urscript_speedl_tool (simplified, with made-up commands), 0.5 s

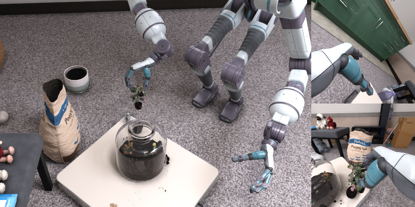R -56 1194 1335, -13 83 -54, -99 -11 6, 45, tips 22 24 153, 30 88 154, 6 90 155. L 409 1165 788, -90 27 -34, -38 -8 92, 119, tips 21 14 152, 30 -130 154, 6 -130 154. Camera 1526, 3 70 71, 100 -4 0

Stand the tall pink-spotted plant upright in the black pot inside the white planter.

right: speedl(in_tool([-0.142, 0.196, -0.013, -0.08, -0.01, 0.13]), a=5)
right: rq_move(191)
right: set_thumb([0.000, 0.000, 0.000])
right: set_index([0.000, 0.000, 0.000])
right: set_middle([0.000, 0.000, 0.000])
left: speedl(in_tool([0.000, 0.000, 0.000, 0.00, 0.00, 0.00]), a=5)
left: rq_move(0)
left: set_thumb([0.000, 0.000, 0.000])
left: set_index([0.000, 0.000, 0.000])
left: set_middle([0.000, 0.000, 0.000])
